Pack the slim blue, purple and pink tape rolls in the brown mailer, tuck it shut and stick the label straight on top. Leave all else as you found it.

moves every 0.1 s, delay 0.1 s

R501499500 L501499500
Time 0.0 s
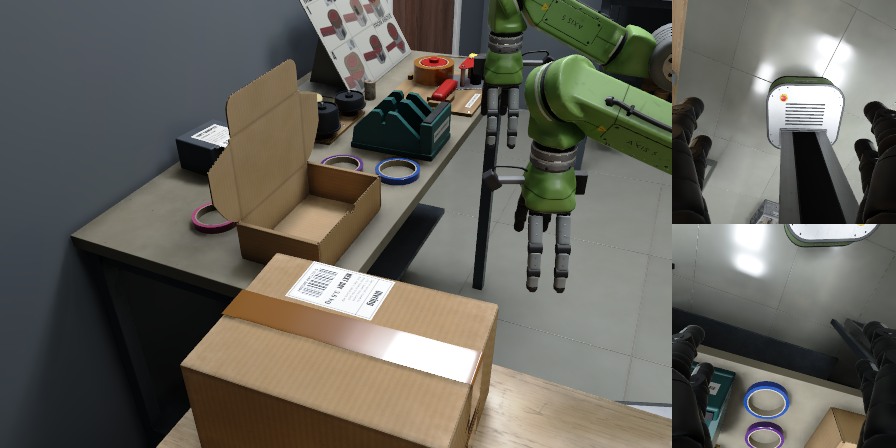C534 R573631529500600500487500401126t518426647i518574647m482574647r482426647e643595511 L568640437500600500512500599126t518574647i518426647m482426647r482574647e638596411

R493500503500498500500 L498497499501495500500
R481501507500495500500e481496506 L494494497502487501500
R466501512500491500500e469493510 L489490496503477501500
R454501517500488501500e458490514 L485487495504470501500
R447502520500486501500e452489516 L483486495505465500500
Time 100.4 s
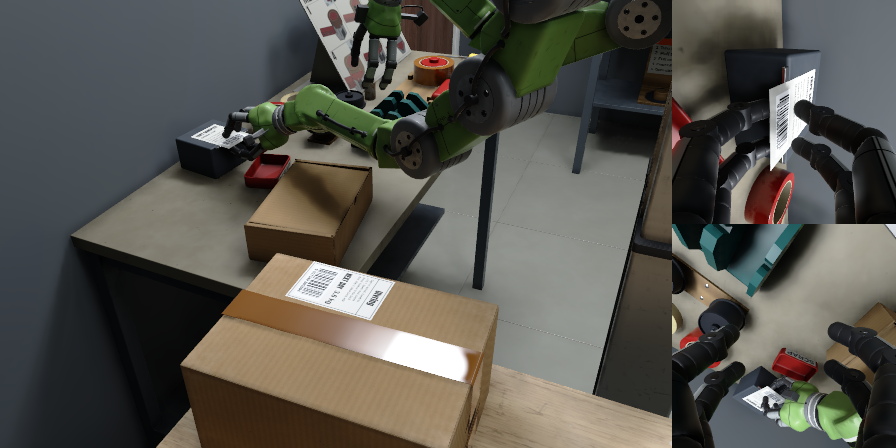C534 R513612559477597512520517403072t519456646i518544646m482544647r482456647e586592523 L441644558426544551464410525014t518514646i518484646m482486647r482514647e532605463

Lt500495500i500504500m500505500r500495500
Lt500495500i500504500m500505500r500495500
Lt500495500i500504500m500505500r500494500
Lt500496500i500504500m500504500
L500496500499500499500t500501500i500504500r500499499
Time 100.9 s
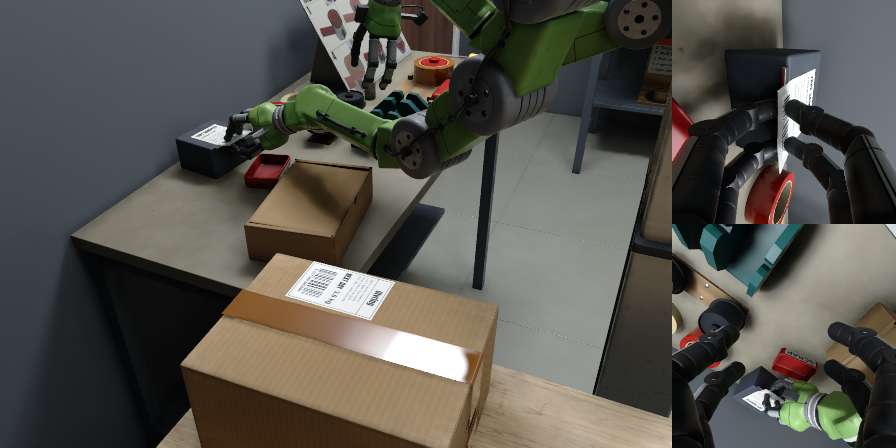C534 R513612559477597512520517403072t519456646i518544646m482544647r482456647e586592523 L441644558426544551464410525001t518507647i518490646m482492647r482508647e532605463

L499492500498500497500t500501500i500505500m500502499
L497487502496500496500t500492496i500509495m500512494r500487494
L496483502496500495500t500478488i500526484m500529482r500469482
L495478504497500495500t500468479i500538470m500542467r500456467
L493476505498500497500t500468477i500541466m500545463r500455463
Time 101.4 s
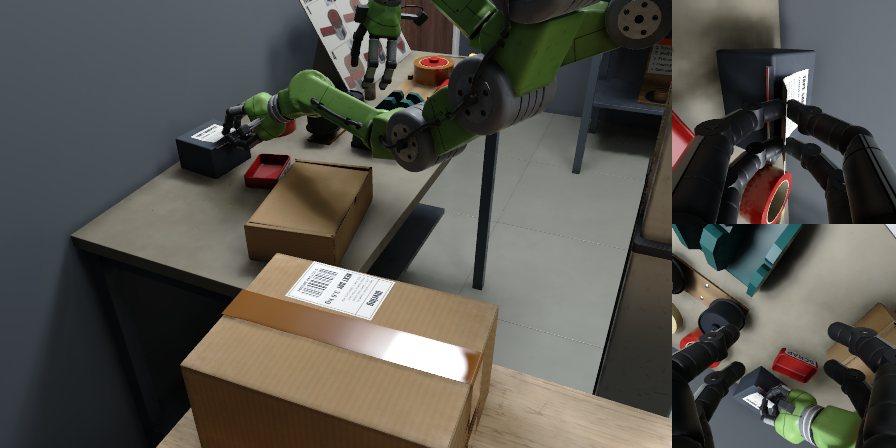C534 R513612559477597512520517403072t519456646i518544646m482544647r482456647e586592523 L439639558429550549459414529000t518505646i518494645m482494646r482505646e530603465

L492475505498500498500m500545462
L492476505498500498500t500470478r500457464
L492475506499500498500m500544463
L492476505499500498500
L494480504499500498500
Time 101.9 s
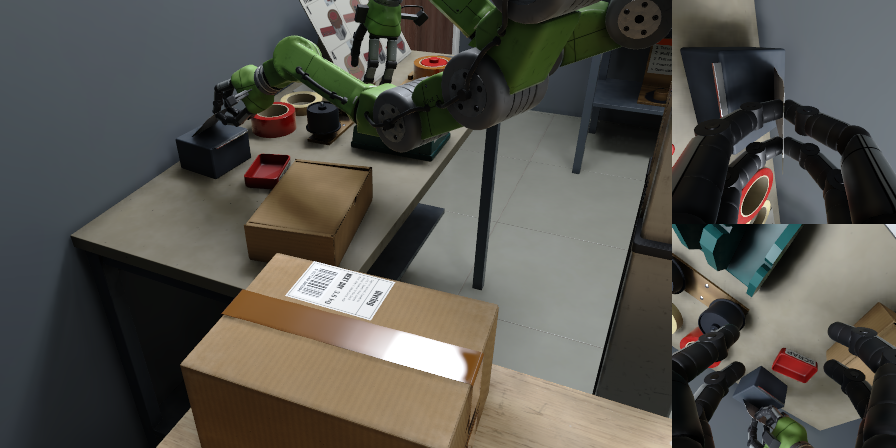C534 R513612559477597512520517403072t519456646i518544646m482544647r482456647e586592523 L435627562432555548455417532000t518503645i518494645m482495646r482504646e525596470

L496484503499500499500
L498491501
hold
hold
hold
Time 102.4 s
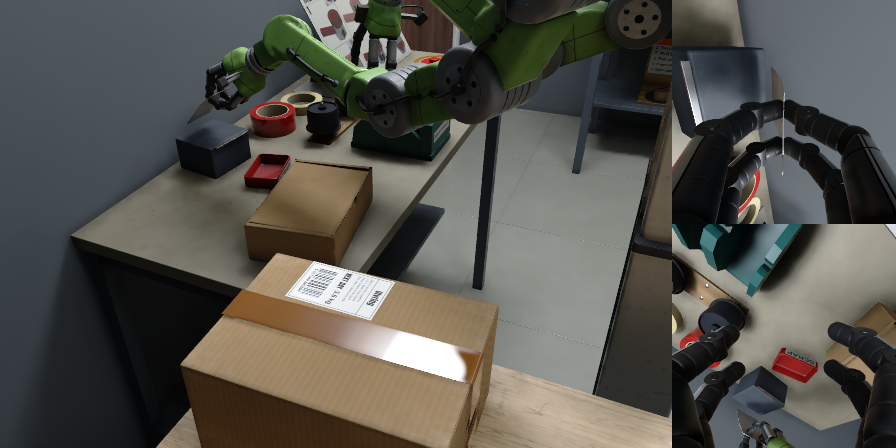C534 R513612559477597512520517403072t519456646i518544646m482544647r482456647e586592523 L433621563433557547453418533000t518503645i518494645m482495646r482504646e522592473

R498500499500497499500t500502500i500496500m500497500r500503500 L511497491
R494501499499493497500t500508499i500488499m500488499r500512499 L523496482500499500500
R491502498499489496500t500503500i500496500m500496500r500504500 L535494474
R489502498499486495500t500512499i500485498m500484498r500515498 L543492468500498500500
R488503499499484495500t500501500i500500501m500501500r500500501 L547492465
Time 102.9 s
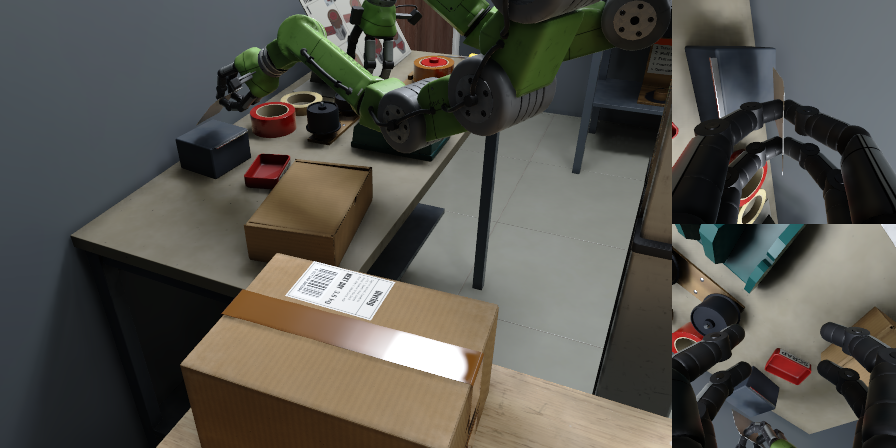C534 R510613559480598509530515406060t519461646i518537646m482537646r482463646e584590524 L441620557432557547453418532000t518503645i518494645m482495646r482504646e529598467

R487503499498484495500t500501500i500499500m500499500r500502500 L547492464500498500500
R487503500498485495500t500499501i500503501m500503501 L547492465500498500500
R487503500499485494500t500503501i500498501m500498501r500502500 L546492465499498500500
R487504499499484494500t500504500i500494499m500494499r500506499 L546492465499498500500
R487504499499484495500t500513497i500479495m500480495r500520495 L547492465500498500500
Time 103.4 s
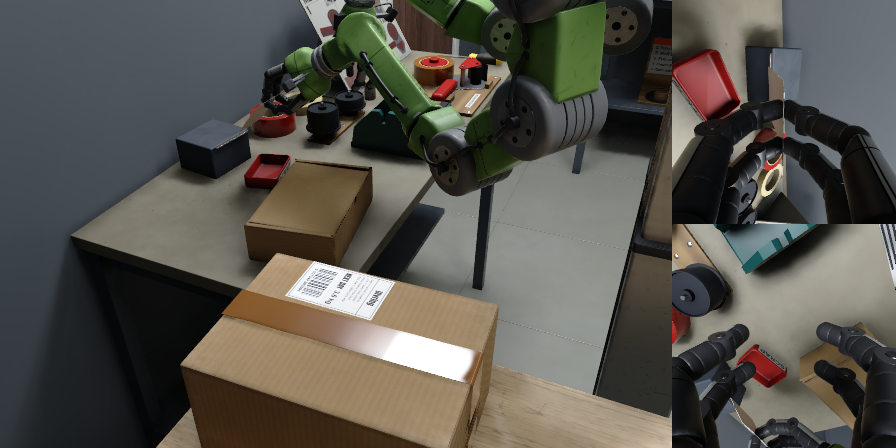C534 R503615558491600501559506419052t519466647i518534647m482534647r482467646e573582528 L469615539431557544452418531000t518503645i518494645m482495646r482504646e548608445

R487503499498484495500t500504500i500497500m500496500r500504500 L547492465500498500500
R487503499498485495500t500507499i500492499m500492499r500508499 L546493466500498499500
R487503499499485495500t500516496i500481494m500481494r500519494 L539494471499498500500
R488504499499485495500t500503500i500500501m500500501r500499501 L529495478
R490503499499488496500t500503500i500496500m500496500r500503500 L516497488500499500500
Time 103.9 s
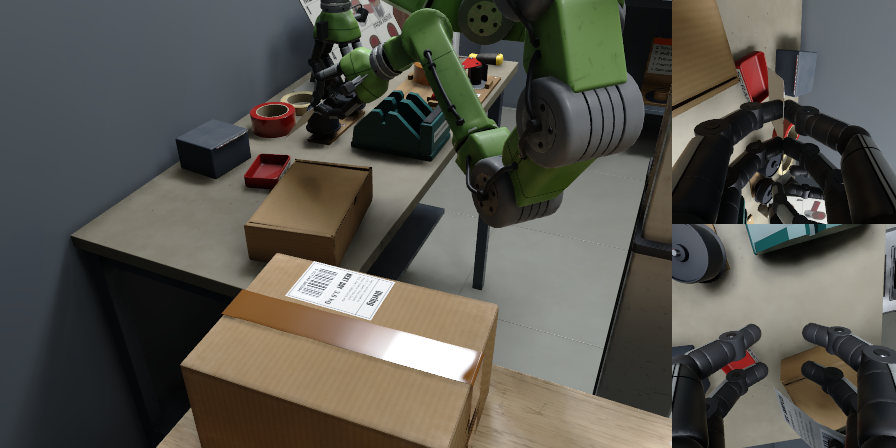C534 R496617558501600497578497437026t519478645i518519644m482519644r482481644e564576531 L491612524430557543451418529000t518503645i518494645m482495646r482504646e556609431

R492502499499491497500t500492503i500512504m500512504r500488504
R496500500500495499500r500493502 Lt500470479r500456463
hold
Ri500503501m500503501
hold
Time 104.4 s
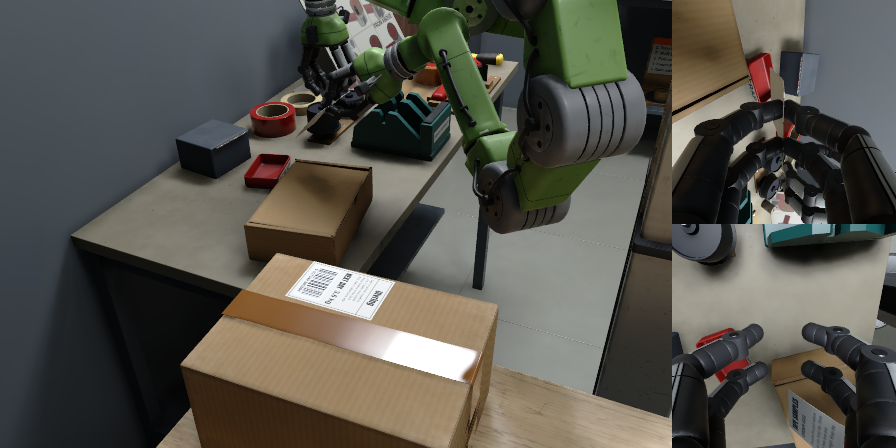C534 R493618558506600496586493449032t519476646i518523646m482523646r482477646e559573532 L495611522429557542451418529000t518503645i518494645m482495646r482504646e557609428

hold
hold
B498500505
B493501519
B487501537
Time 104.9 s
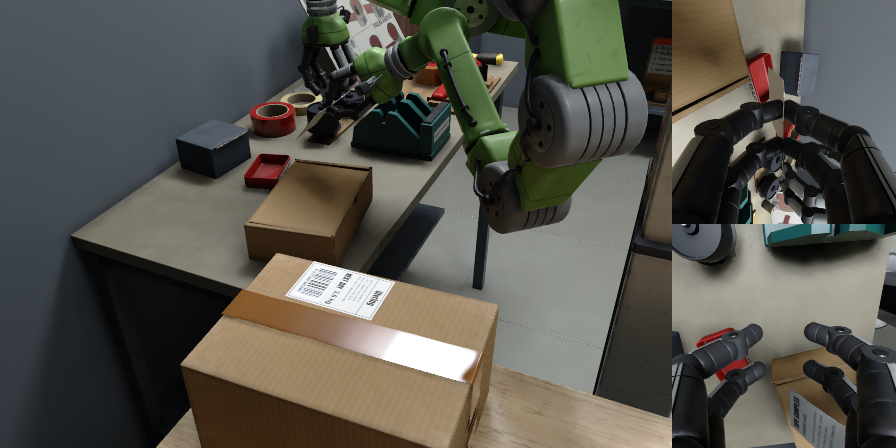C534 R493618557506600496586493449033t519475646i518525647m482525647r482476646e559573532 L495611521429557542451418529000t518503645i518494645m482495646r482504646e558609428

L503498497500500500500 B482502552
B480502557
B481502552
B486501539
B493501521
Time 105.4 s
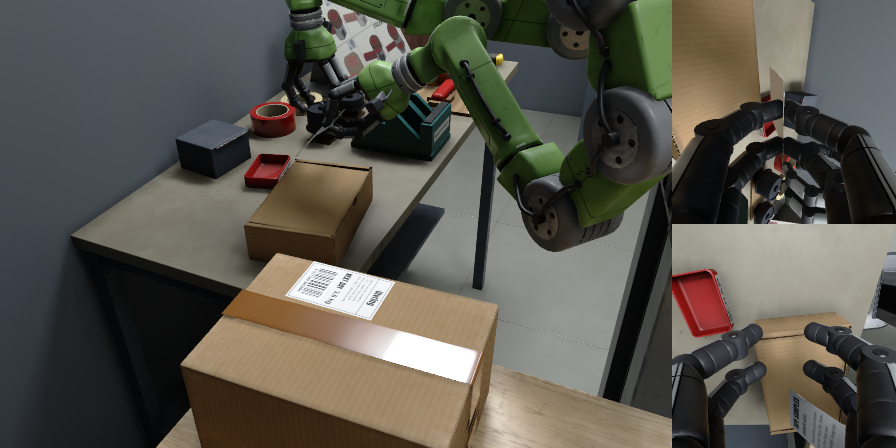C534 R486618533506600498593493465033t519475646i518525647m482525647r482476646e556573520 L494611497423557529447418520000t518503645i518494645m482495646r482504646e572609417

R498502504
hold
hold
hold
hold
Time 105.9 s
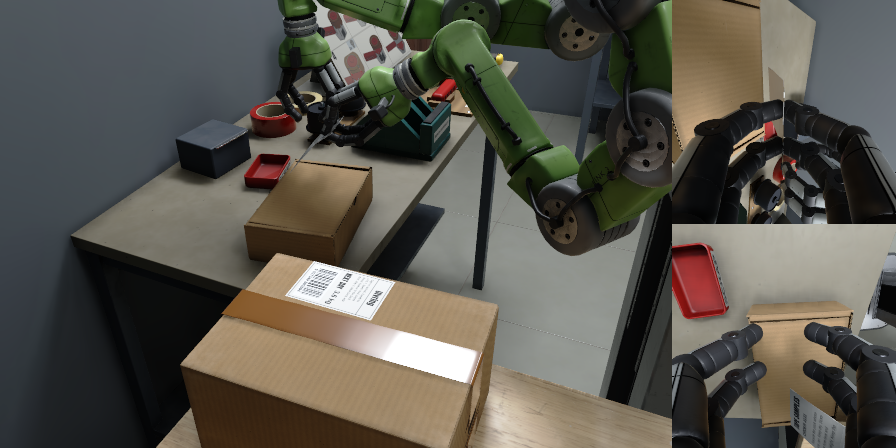C534 R484619529507600498595493468033t519475646i518525647m482525647r482476646e554573517 L493612494422558526445418518000t518503645i518494645m482495646r482504646e575609415

hold
hold
hold
hold
L500500500
